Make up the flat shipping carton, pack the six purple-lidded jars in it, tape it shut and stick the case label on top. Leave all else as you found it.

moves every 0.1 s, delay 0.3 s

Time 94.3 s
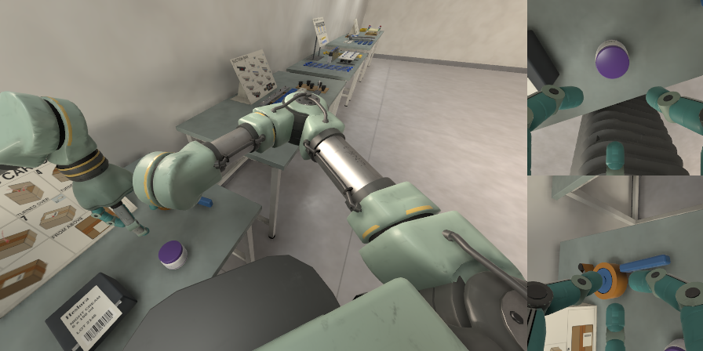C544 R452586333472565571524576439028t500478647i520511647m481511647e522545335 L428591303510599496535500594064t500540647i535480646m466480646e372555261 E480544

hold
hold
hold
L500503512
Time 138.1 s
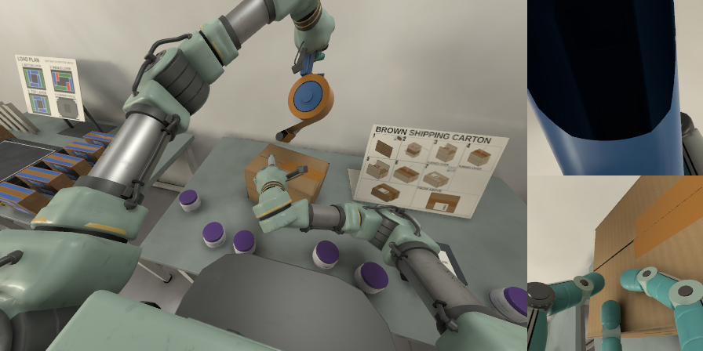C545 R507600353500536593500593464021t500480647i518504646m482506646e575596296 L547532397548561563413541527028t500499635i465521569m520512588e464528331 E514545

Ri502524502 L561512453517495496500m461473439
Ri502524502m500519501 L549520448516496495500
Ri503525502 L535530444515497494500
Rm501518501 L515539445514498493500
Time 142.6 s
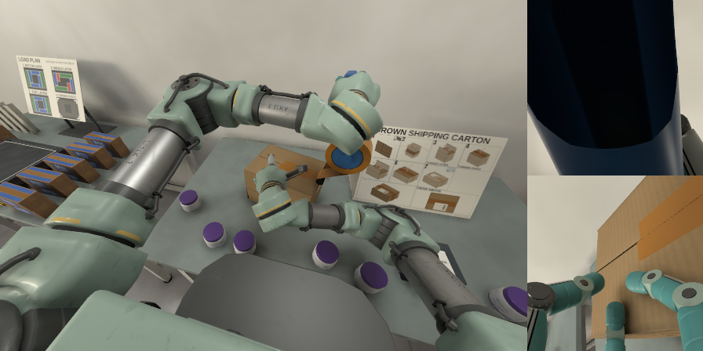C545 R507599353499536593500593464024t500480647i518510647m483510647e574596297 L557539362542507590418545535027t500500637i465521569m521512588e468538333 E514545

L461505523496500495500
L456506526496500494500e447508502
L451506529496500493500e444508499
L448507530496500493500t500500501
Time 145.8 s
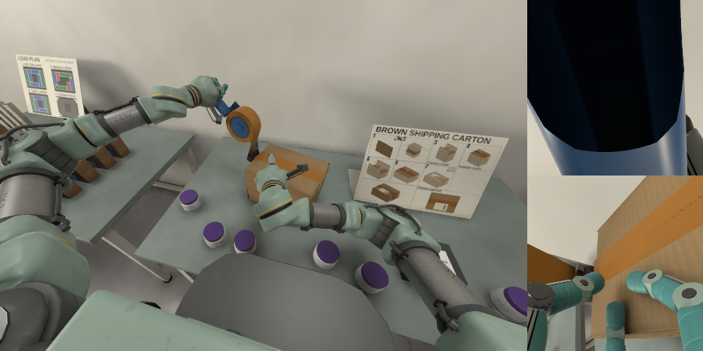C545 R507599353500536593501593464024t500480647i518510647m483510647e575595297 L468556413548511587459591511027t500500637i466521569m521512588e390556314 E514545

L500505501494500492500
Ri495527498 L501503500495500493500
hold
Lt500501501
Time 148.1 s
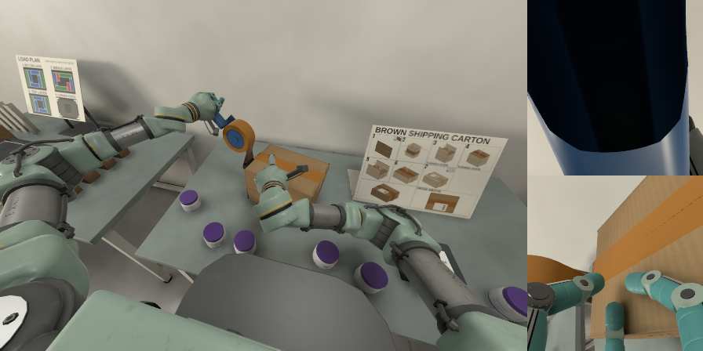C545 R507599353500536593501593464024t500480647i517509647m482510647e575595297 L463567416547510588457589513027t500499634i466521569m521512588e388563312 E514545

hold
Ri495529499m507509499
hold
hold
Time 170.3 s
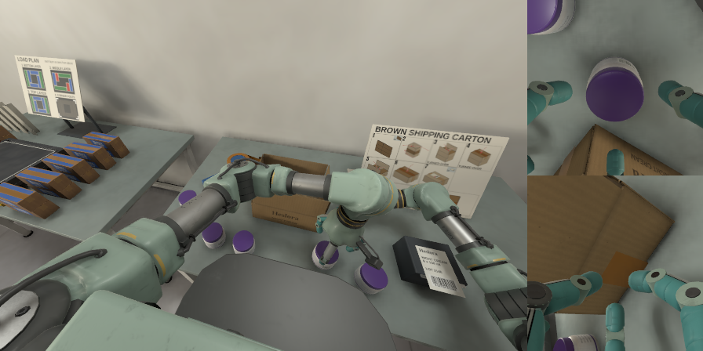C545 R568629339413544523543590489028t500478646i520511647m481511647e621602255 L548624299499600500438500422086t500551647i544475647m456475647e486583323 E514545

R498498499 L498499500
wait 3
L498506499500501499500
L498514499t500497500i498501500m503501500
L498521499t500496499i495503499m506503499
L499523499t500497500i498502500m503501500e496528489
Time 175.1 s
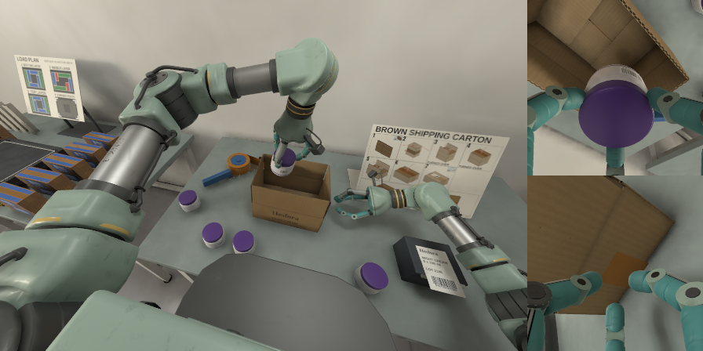C545 R568629339413544523543590489028t500478646i520511647m481511647e622602254 L516583351490598519448511415059t500539646i533482646m468482646e453538334 E514545

L498499501501500500500
hold
hold
L497513501501499500500
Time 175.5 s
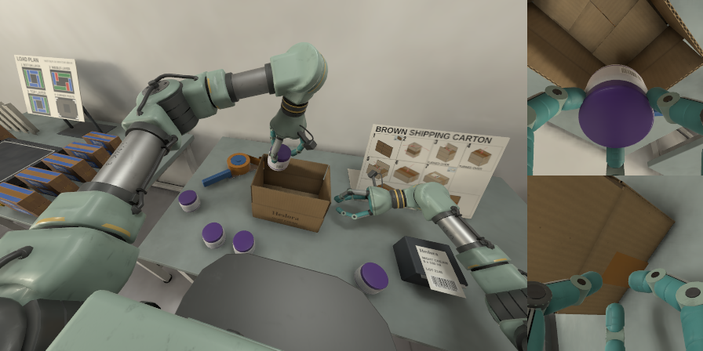C545 R568629339413544523543590489028t500478646i520511647m481511647e622602254 L514584356489598520448511415059t500539646i533482646m468482646e452541334 E514545

L495528503
L493546507
L492557510
L491564513
L491567513e495564497
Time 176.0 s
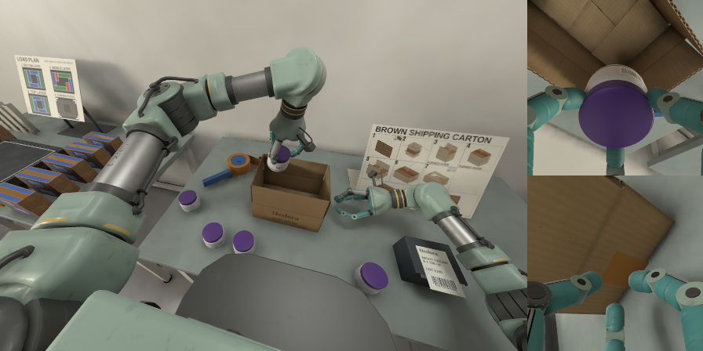C545 R568629339413544523543590489028t500478646i520511647m481511647e622602255 L514587356489597520448512415059t500539646i533482646m468482646e452543335 E514545

L491563512
L492558510
L493550509
L494543507
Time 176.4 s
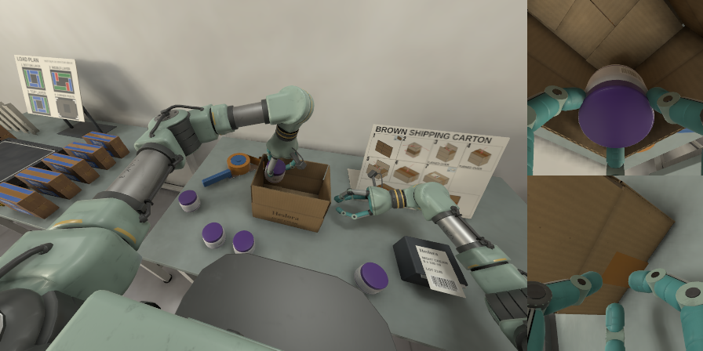C545 R568629339413544523543590489028t500478646i520511647m481511647e622602254 L512606360489597520449512415059t500539646i533482646m468482646e450558335 E514545

L494533506
L496525504
L497516503
L498509501t500494499i492506498m507505498
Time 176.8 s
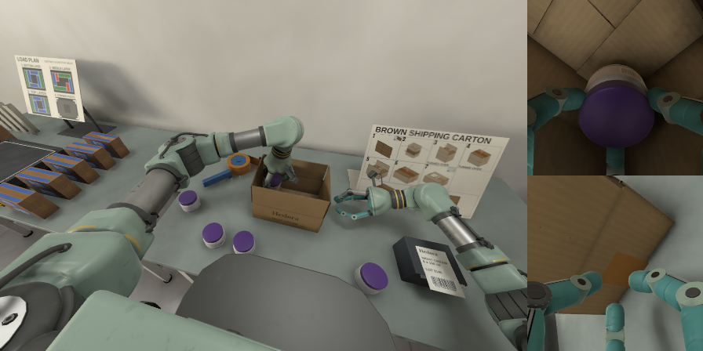C545 R568630339413544523543590489028t500478646i520511647m481511647e622603254 L510625364489597520449512415059t500539646i533482646m468482646e449576333 E514545

L498504500t500498500i497502500m503502500
Lt500501500i501500500m499500500
Lt500502500i502499500m498499500
L499498499t500503500i503498500m497498500
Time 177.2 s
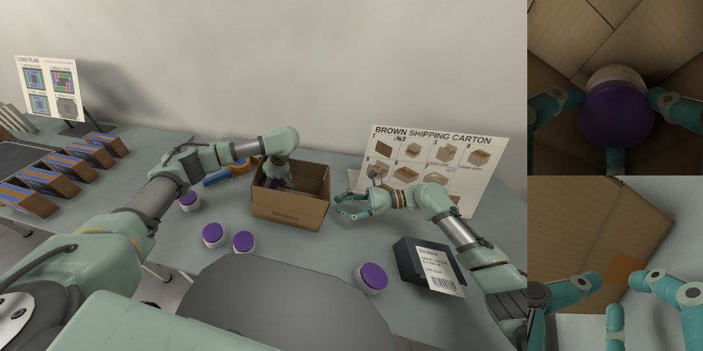C545 R568630339413544523543590489028t500478646i520511647m481511647e622603254 L509630365489597520449512415059t500539646i533482646m468482646e449579332 E514545

hold
Lt500501500
hold
hold
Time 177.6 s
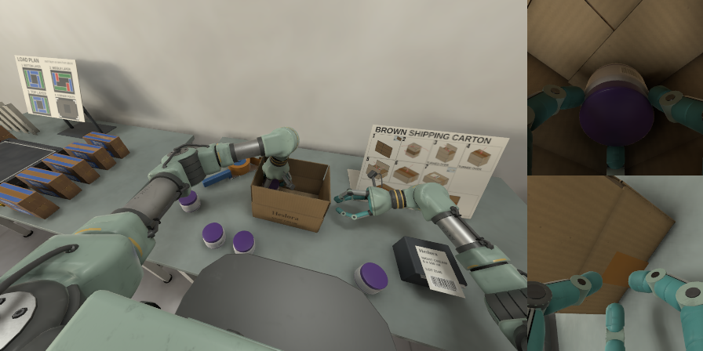C545 R568630339413544523543590489028t500478646i520511647m481511647e622603255 L509631365489597520449512415066t500542646i535480647m465480647e448580332 E514545

Li501499500m499499500
Lm498499499
hold
Lm498499499
hold
Lm499499500
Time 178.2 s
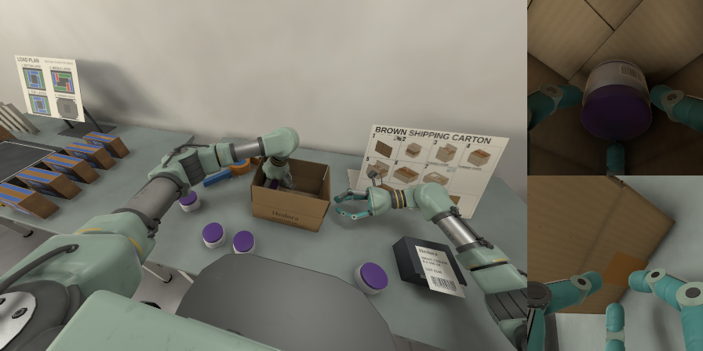C545 R568630339413544523543590489028t500478646i520511647m481511647e622603255 L509631365489597520449512415069t500543646i537479647m464480646e448580332 E514545

hold
L499492499e503501500
L499485499
L500474497
L502464494
L504450490m500499501
L506437487
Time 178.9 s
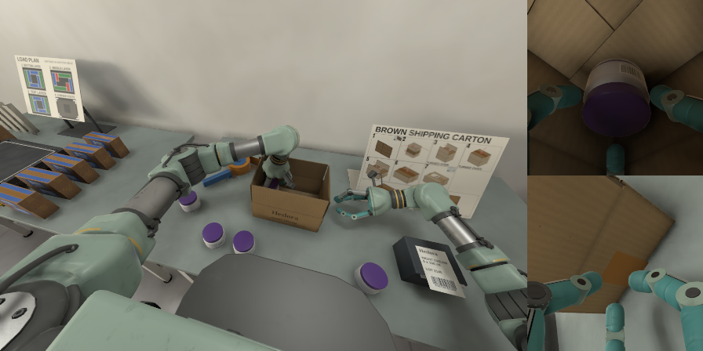C545 R568630339413544523543590489028t500478646i520511647m481511647e622602255 L509629365489597520449512415069t500543646i537479647m463479646e449579332 E514545

L507428484
Re498501503 L504428484499501500500t500504500i504498500m497498500e506441505
L493443486498508501500t500508500i507496500m493497500e496457502
L478461490496517503500m494497500e482478500
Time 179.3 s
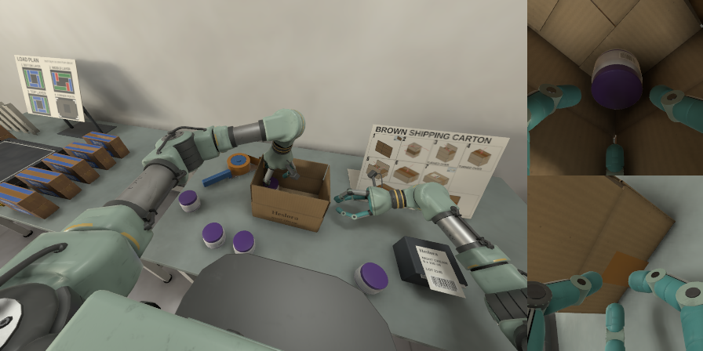C545 R568629339413544523543590489028t500478646i520511647m481511647e622602254 L511614362489597521448512415070t500543646i537479647m463478647e449569334 E514545

L466477493495527504500i504497500m496498500e471495499
L459485494494534505500e463499497
L459488494493538506500e462500496
L461490494493540506500e463497495
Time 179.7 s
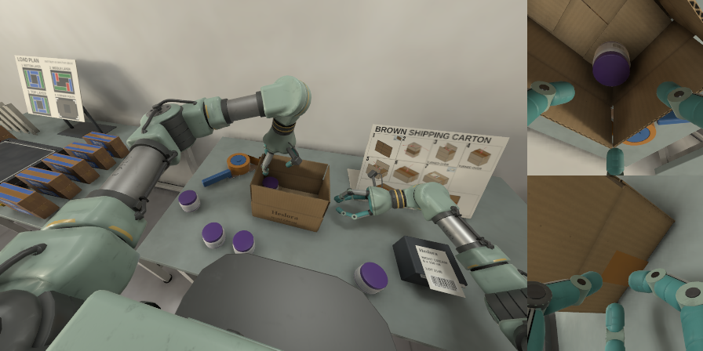C545 R568629339413544523543590489028t500478646i520511647m481511647e621603255 L509597359490597520441510420083t500550646i543476647m457475647e447553336 E514545

L464490494493541506500e468499495
Re498497503 L465492494493542505500e467498494
L466494494494542505500e469500493
L467497493494542504500e469500492
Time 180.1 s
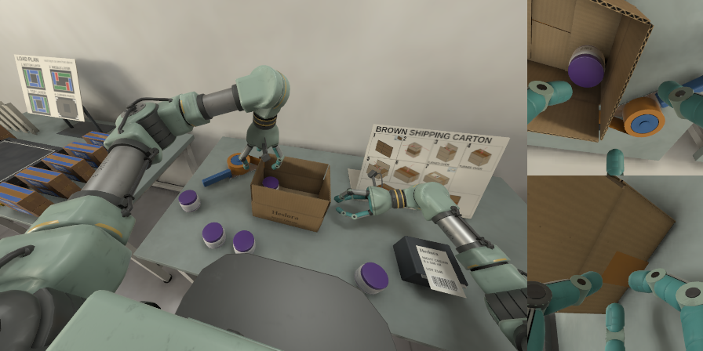C545 R568629339413544523543590489028t500478646i520511647m481511647e622602255 L497594357491598517414501449085t500551646i544475647m456475647e436552335 E514545

L468498492494542504500e472502492
L469499491494542504500e471503491
L470501490494542504500e473507491
L471504490495542503500e473507490
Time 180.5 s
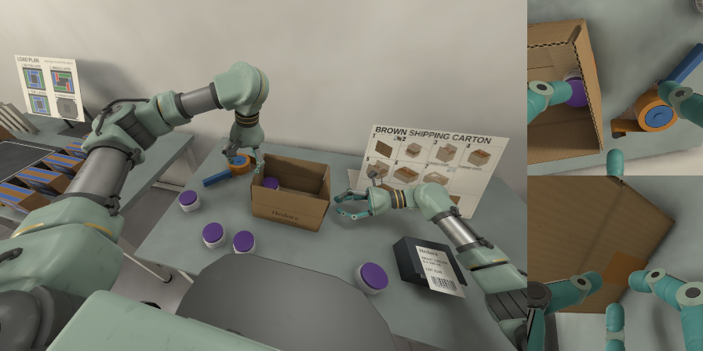C545 R568629339413544523543590489028t500478646i520511647m481511647e622602255 L487592355493599514401495491085t500551646i544474647m456475647e426552332 E514545

L472507489495542503500e475509490
L473509488495542502500e475514489
L475512487495542502500e477517489
L477515486495542502500e478519489
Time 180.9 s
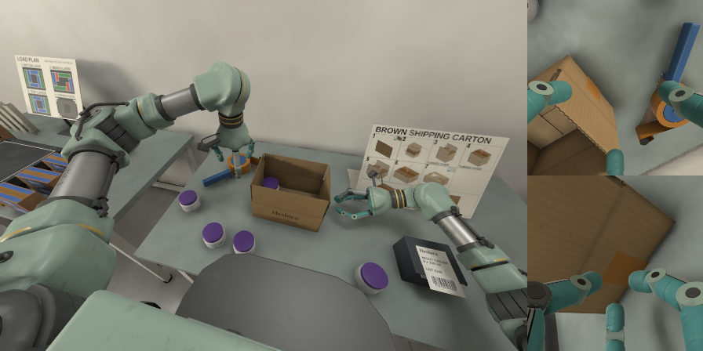C545 R568629339413544523543590489028t500478646i520511647m481511647e622602255 L477594352495599510409492540085t500551646i544474647m456475647e414553329 E514545

L479518485496542502500
L481521484496542501500
L482523483496543501500e483524488
L485526482496543500500
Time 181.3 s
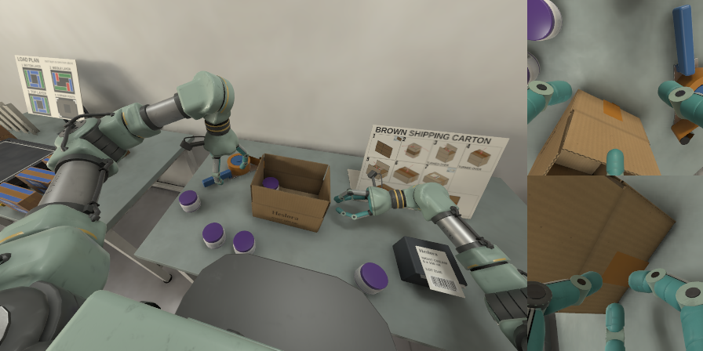C545 R568629339413544523543590489028t500478646i520511647m481511647e622602255 L470598348497600507435493575085t500551646i544474647m456475647e407558325 E514545

L487529481496542500500
L490533480497541500500
L492534480497537500500
L494533481498532499500
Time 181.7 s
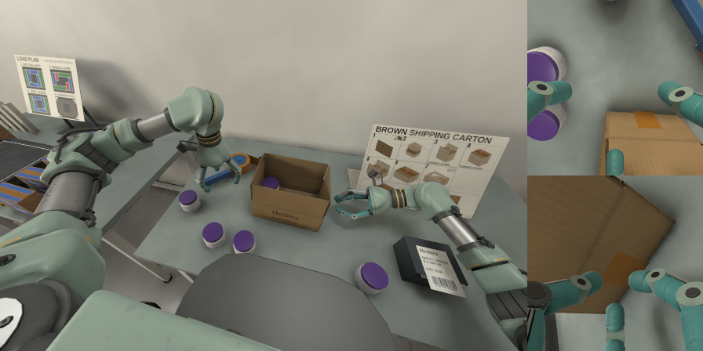C545 R568629339413544523543590489028t500478646i520511647m481511647e622602255 L465606343499600503474496597085t500551646i544474647m456475647e401566321 E514545

L496524486498522499500
hold
hold
hold
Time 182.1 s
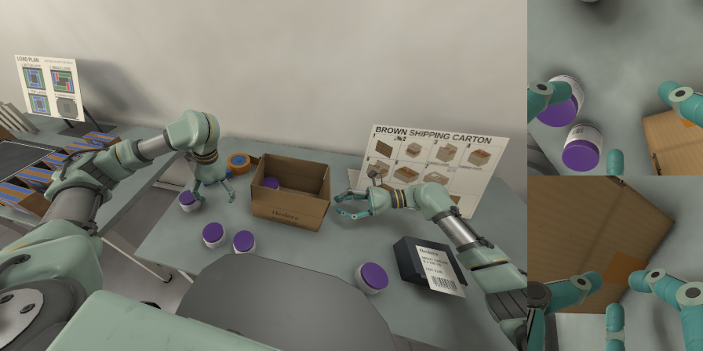C545 R568629339413544523543590489028t500478646i520511647m481511647e622602255 L463616338500600501510499600085t500551646i544474647m456475647e399576317 E514545

hold
hold
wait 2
L500499499
hold
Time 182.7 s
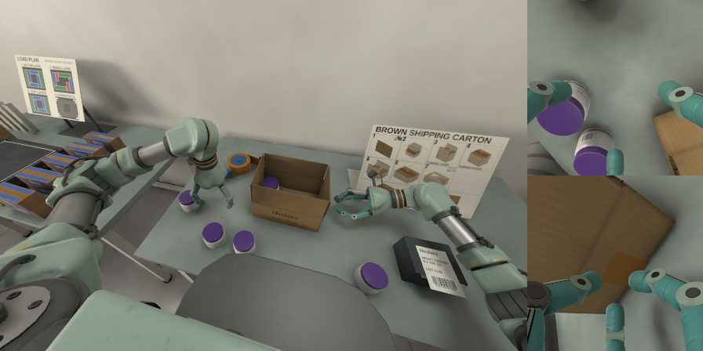C545 R568629339413544523543590489028t500478646i520511647m481511647e622602255 L463618337501600500514500599085t500551646i544474647m456475647e398578316 E514545

hold
B496500500
B483498499
L500498497 B467497499
B455496498
B452496498
L500498497501500500500 B458496498
B474497499
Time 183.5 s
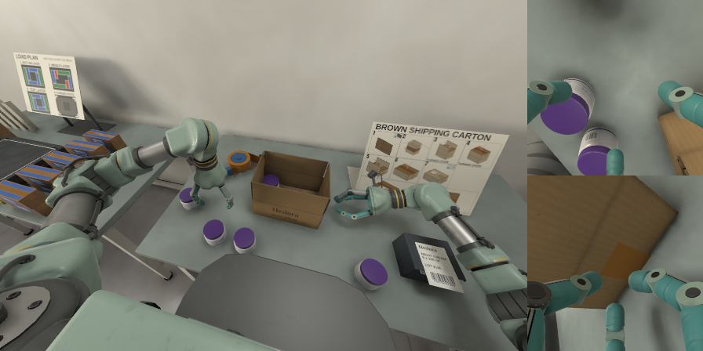C546 R568630338413544523543590488028t500478646i520511647m481511647e622602251 L463618336500600499514501599085t500551646i544474647m456475647e398577313 E514545

hold
hold
hold
hold
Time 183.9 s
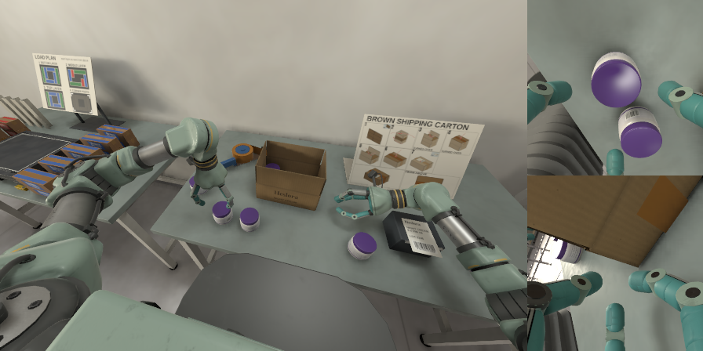C544 R569628341413544524543590489028t500478646i520511646m481511647e623603258 L463617339501600502514498599085t500551646i544474647m456475647e399578320 E514545

hold
hold
hold
hold
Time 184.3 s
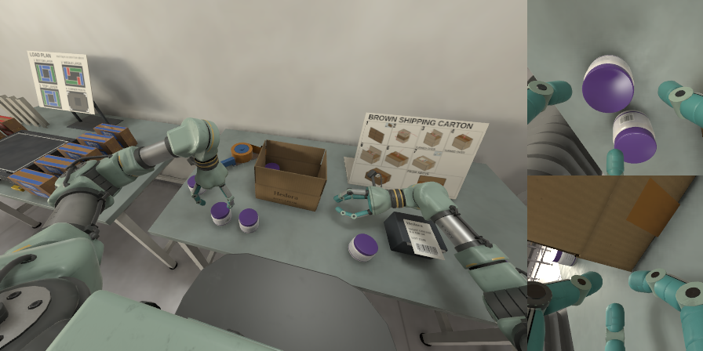C545 R568630339413544523543590488028t500478646i520511646m481511647e622602254 L463618337500600500514500599085t500551646i544474647m456475647e398578315 E514545

hold
hold
hold
L499498498
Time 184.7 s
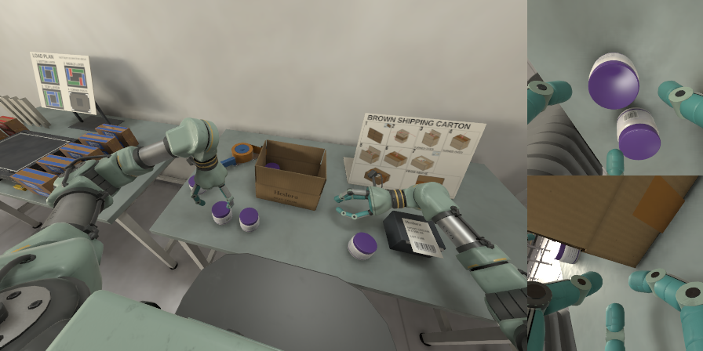C545 R568629339413544523543590489028t500478646i520511646m481511647e622602255 L463618337500600501514499599085t500551646i544474647m456475647e399578317 E514545

hold
hold
L500509499
L499519498
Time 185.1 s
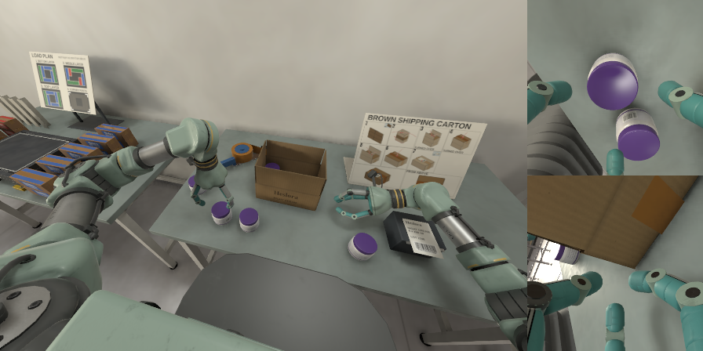C545 R568629339413544523543590489028t500478646i520511646m481511647e622602255 L463618337500600501514499599085t500551646i544474647m456475647e398578316 E514545

L499529497
L498531497t500499500m501500500
L499530497500500500500t500495500i495503500m506503500
L499528498t500496500i497502500m503502500
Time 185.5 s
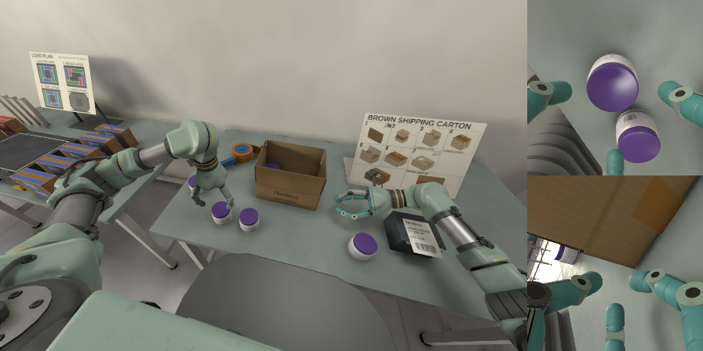C545 R568629339413544523543590489028t500478646i520511646m481511647e622602255 L463620337500600501514499599085t500551646i544474647m456475647e398580316 E514545

L500523498t500496500i496503500m503502500
L500517499t500493499i492505499m508505499
L500510499500500500500t500497500i497502500m503502500
Lt500495500i496502500m504502500
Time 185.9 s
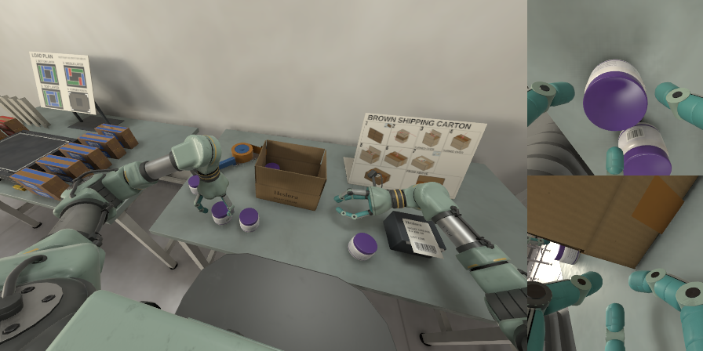C545 R568629339413544523543590489028t500478646i520511646m481511647e622602255 L463629336500600500514500599078t500547646i541476647m460477647e398587313 E514545

Lt500496500i496502500m504502500
Lt500496500m504502500
Lt500495499i493504498m507504498
Lt500488497i484509495m515509495
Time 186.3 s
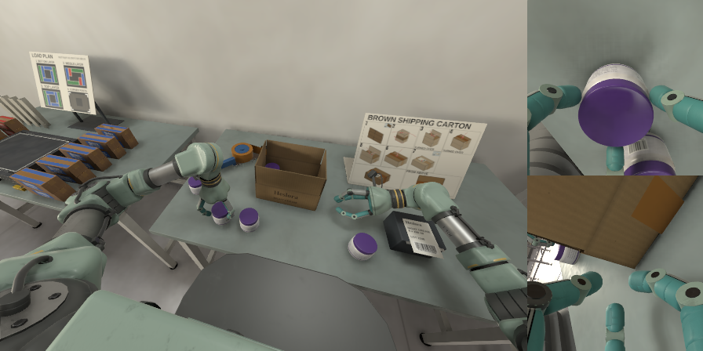C545 R568629339413544523543590489028t500478646i520511646m481511647e622602255 L463634336500600500514500599067t500542646i536479646m464479646e399590311 E514545

Lt500483495i479512493m520511493
Lt500485496i482511494m517510494
Lt500487497i484510495m516509495
Lt500488498i485509496m514508496
Lt500489497i486509496m513507496
Li487508496
Lt500490498m512506497
Li488508497m511506497
Rt500495500i503502500m496502500 L500497499
Rt500487500i511506500m489506500 L500492499t500491498i489507497
Rt500480500i517510500m482510500 L500484499m510506497e502492506
Rt500476500i521512500m479512500 L500471499m510505498e501481510
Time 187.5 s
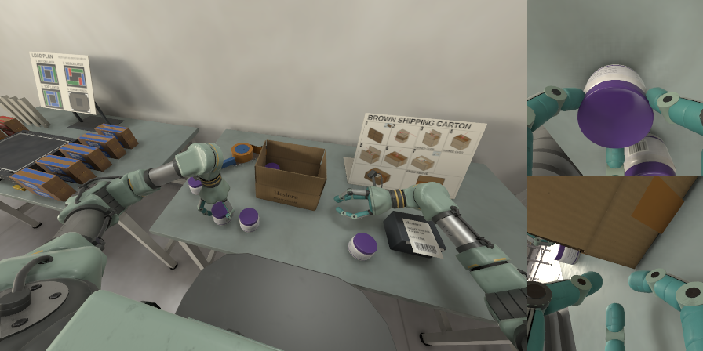C545 R568629339413544523543590489028t500478646i520511646m481511647e622602255 L463634336500600500514500599059t500539646i533481646m468482646e399591311 E514545

R500498498501499499500 L502460500i489507497e501472514
R502495493505497494500 L512456501500501501500e512467522
R503492487509493488500 L525457503500501502500
R505490482514489482500 L540458505501502504500t500492498i490507497m509505497
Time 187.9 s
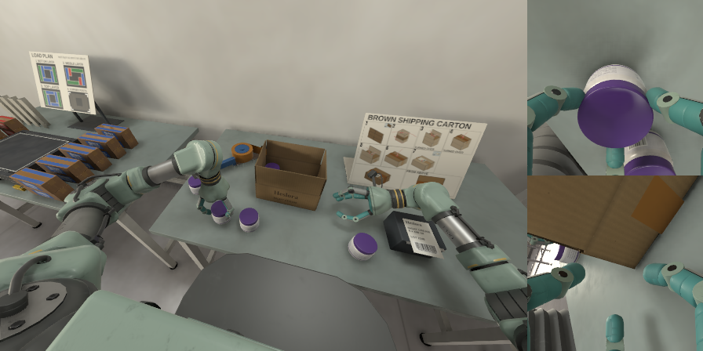C545 R568629339413544523543590489066t500458647i535520647m465520647e622602255 L463631336500600500514500599059t500539646i533481646m468482646e399588312 E514545

R506489479517486478500 L550456507501502506500e550452541
R506489479519483475500 L556453508502503507500i491507497e560444541
R506489479519481474500 L558450508502503508500e566435537
R505489481518478473500 L559449509502503508500e569434531
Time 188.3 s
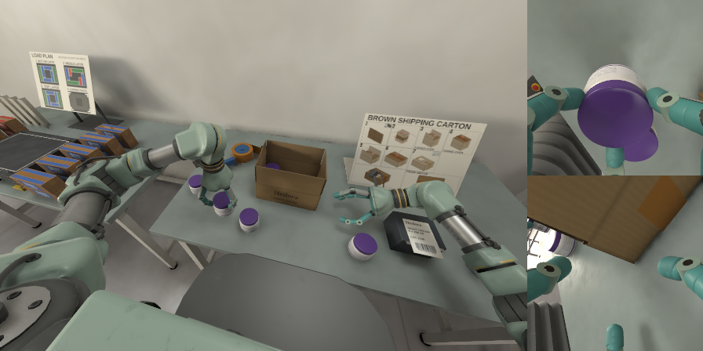C545 R570628336418552522554584500085t500449646i544525647m456525647e626599252 L470617338498600500515500599059t500539646i533481646m468482646e408575323 E514545

R504490481517477473500 L559449509502503508500i489507497e573435522
R504489483516475473500 L560450511502503508500e573432513
R504491483515475474500 L560452514502503508500e576439506
R503492483513473474500 L559455519502503508500e578444499
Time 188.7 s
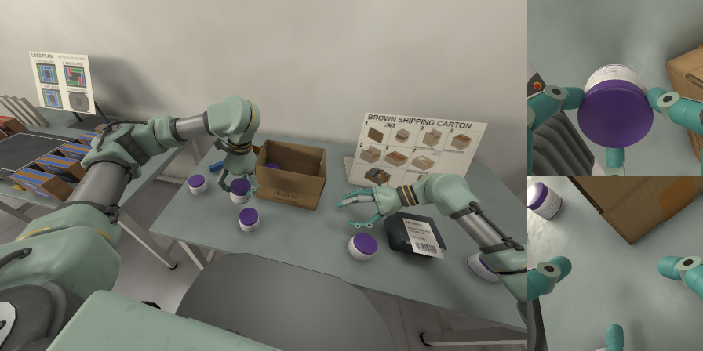C545 R571625330428567519570567524085t500449646i544525647m456525647e628595251 L485604340491600502518500598059t500539646i533481646m469482646e422559331 E514545

R503491483512473475500 L558457525502503508500e577451492
R503491483510471475500 L552464535502503507500e576467490
R503491483508471475500 L544476544502503506500
R503492483506470476500 L531491547501502505500
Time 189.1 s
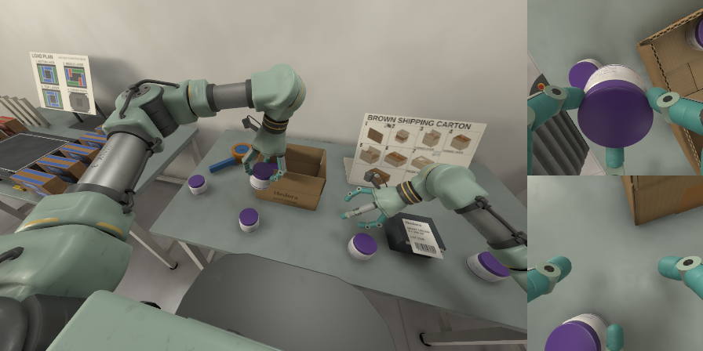C545 R573624325447584514574537556085t500449646i544525647m456525647e630589253 L506589345481598504521500598059t500539646i533481646m469482646e450536334 E514545

R502492483505469476500 L519504544
R502493482503468477500 L508509530501501502500
R503493480502468477500 L502507516
R504493477500468478500e496484516
